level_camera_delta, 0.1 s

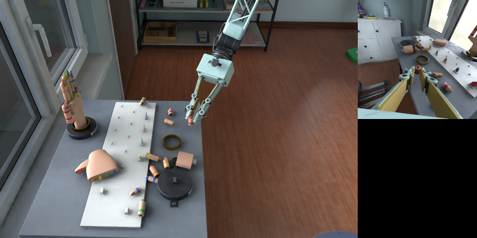R 60 714 797, -43 55 -71, -86 0 51, 19. Base. Camera 1544, 0 67 74, 100 -1 0

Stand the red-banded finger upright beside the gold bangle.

R500513499500500500482
